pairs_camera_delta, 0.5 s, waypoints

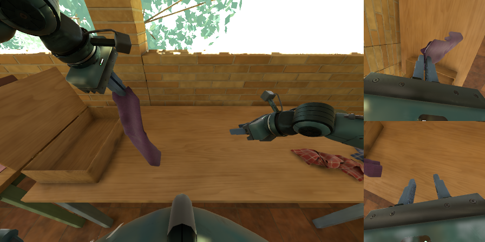R 213 31 460, -37 16 92, 85 -34 40, 42. L -174 -89 348, 11 30 95, -13 95 -29, 5. Base. Head 0 40. Camera 592, 0 -77 -64

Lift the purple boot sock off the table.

R: position x=+0 y=+0 z=+0 | L: position x=-1 y=+4 z=-6 rotation rx=+2.4 ry=+4.0 rz=+3.9 grip=-1 | base forward=+0 left=+0 turn_left=+0.0
